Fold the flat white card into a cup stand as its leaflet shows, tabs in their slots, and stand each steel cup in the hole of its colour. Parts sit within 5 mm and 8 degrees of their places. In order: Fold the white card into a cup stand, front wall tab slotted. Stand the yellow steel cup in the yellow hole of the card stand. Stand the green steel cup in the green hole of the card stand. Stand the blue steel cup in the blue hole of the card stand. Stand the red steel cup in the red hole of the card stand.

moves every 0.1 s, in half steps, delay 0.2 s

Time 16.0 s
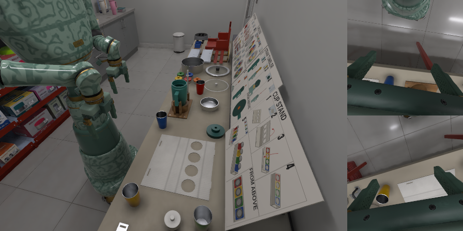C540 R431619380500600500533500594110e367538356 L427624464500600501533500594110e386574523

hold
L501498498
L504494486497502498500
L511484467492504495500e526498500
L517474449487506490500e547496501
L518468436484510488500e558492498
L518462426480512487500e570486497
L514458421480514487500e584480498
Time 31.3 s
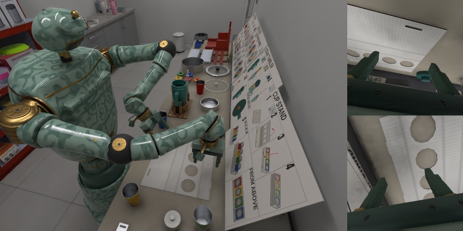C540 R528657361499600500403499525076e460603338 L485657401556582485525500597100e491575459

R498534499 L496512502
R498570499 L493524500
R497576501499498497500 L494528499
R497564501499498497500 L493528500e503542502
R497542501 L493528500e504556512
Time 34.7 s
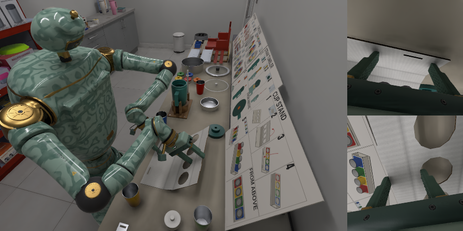C540 R518649363574564480438577516060e442618311 L483672402556581483528500596100e491601466

hold
R499500502
hold
R501502503502498504530
R503506499503500511500
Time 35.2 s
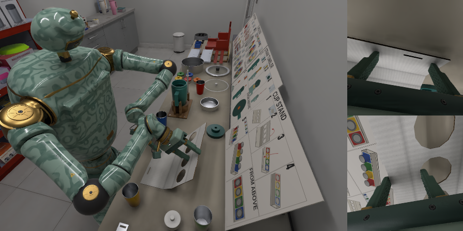C540 R516648364576562480440578515060e442618310 L483672402556581483528500596100e491601466

R509506494504502517500
R512510491505502519500
R512512491505502522500 L506516506
R519526493506502528500
R526542495509500534500
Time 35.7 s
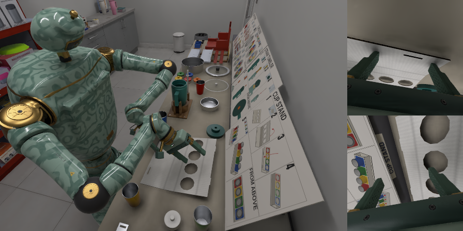C540 R518650362566573482429568519090e444616311 L483672402556581483528500596100e491601466

R528548494511500535500
R523548493511500535500
R517548496510500537500
R513546498510500537500
R506544499510500537500
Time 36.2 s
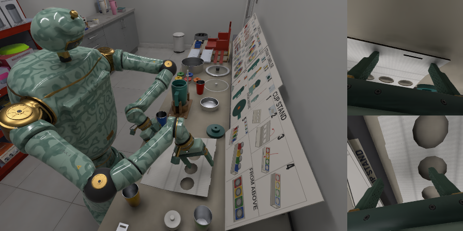C540 R524663361537592490411539524090e449614319 L483672402556581483528500596100e491601466

R500542500508500536500
R493536503508500536500
R486520503509500534500
R482474506506500520500
R477430507
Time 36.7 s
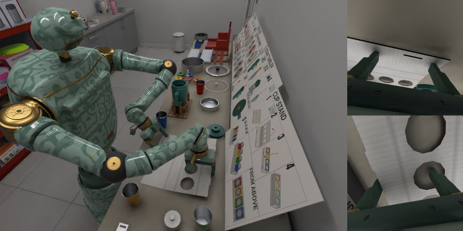C540 R523672361503600499403503526091e455613332 L483672402556581483528500596100e491601466

R464410513
R451410514e492458448
R440418517
R432426519
R431438521
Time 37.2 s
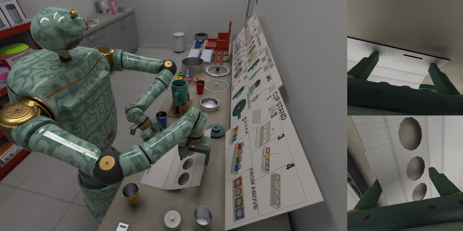C540 R513650364502600500403502526091e454603321 L483672402556581483528500596100e491601466

R431450521501500503482
R426464520498500499500
R422480520497500493479
R421494521496500483500
R422504522493500477486
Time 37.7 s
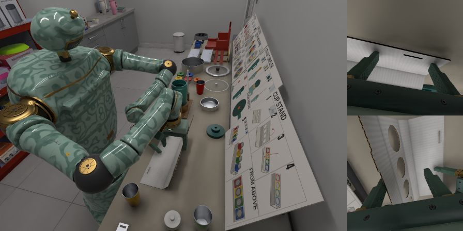C540 R493637369505600498404506526052e450594311 L483672402556581483528500596100e491601466

R425514522492500471500e489504484
R429526519491500469489e494512494
R438530516491500469500
R457526513490500470496
R507500500493498477500
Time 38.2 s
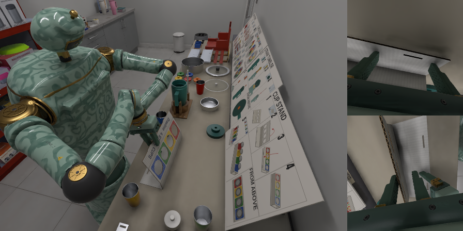C540 R473641374535593491410536525028e447594307 L483672402556581483528500596099e491601466

R552472488497498486500
R545476488499500494500
hold
R504498500
R503500499500500500476
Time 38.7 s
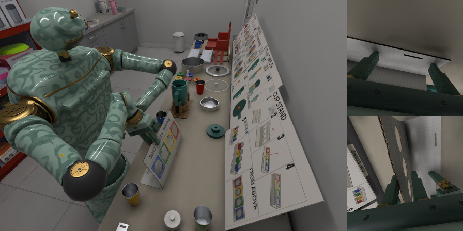C540 R478639373546588488415548523024e448593308 L483672402556581483528500596099e491601466

hold
hold
hold
hold
hold
R514510497494500487500
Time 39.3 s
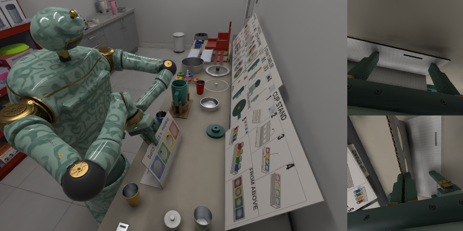C540 R478639373546588488415548524002e448593307 L483672402556581483528500596099e491601466

R528518494491500473500
R544528490492500479500e496546500
R562536484495500492500
R567544483
R565542482498500499500
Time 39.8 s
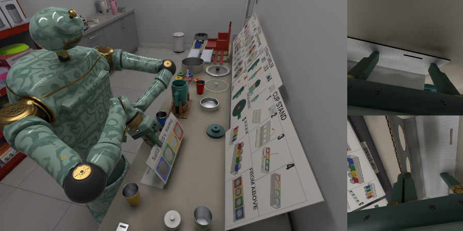C540 R486642371558580485423560522002e447599307 L483672402556581484528500596099e491601466

R576532479496500495500
R590524476
R591530474495502492500
R582542478493502489500
R565558482494502487500
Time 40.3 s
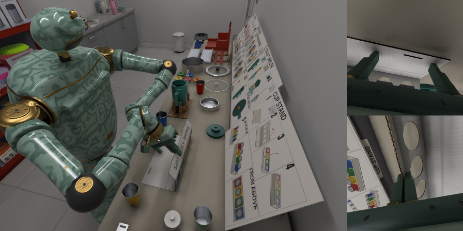C540 R507649365560578485425562521002e445607307 L483672402556581484527500596100e491601466

R549568486494502487500
R531572491494502487500
R517564496495502490500
R497518501499502509500
R481468507505502529500
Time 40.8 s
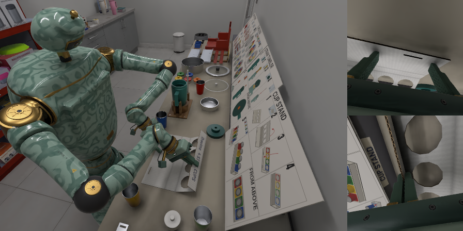C540 R520664361572567481436574518002e443616311 L483672402556581484527500596100e491601466

R467440512508500536500e519444495
R460436515508500536500
R459438517509498534500
R464448513509498534540
R482486503509498534540
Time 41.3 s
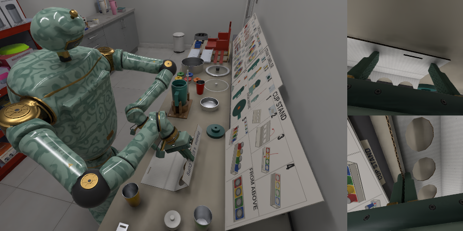C540 R512649363549586486417551523002e447603309 L483672402556581484527500596100e491601466

R498522485509500534540
R487534452511500535524
R468526423511500535500
R448516413509500534500
R435508422509500534500
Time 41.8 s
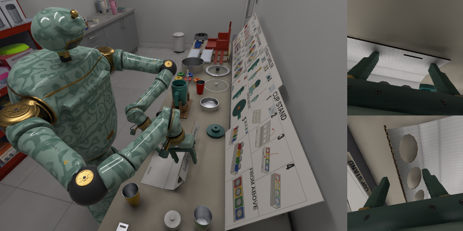C540 R506652354518598495405518526066e445601306 L483672402556581484527500596100e491601466

R424484455509500534500
R416464488510500537500
R421464510509500539500
R431472516509500539500
R443482516509500539500
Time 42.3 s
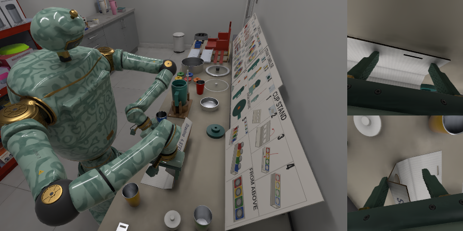C540 R485647345485599505405485526066e437594296 L483672402556581484527500596100e491601466

R454490514511500540500
R468494510511500540500
R481498507508500533500
R499508502503500514500
R511518497497500493468
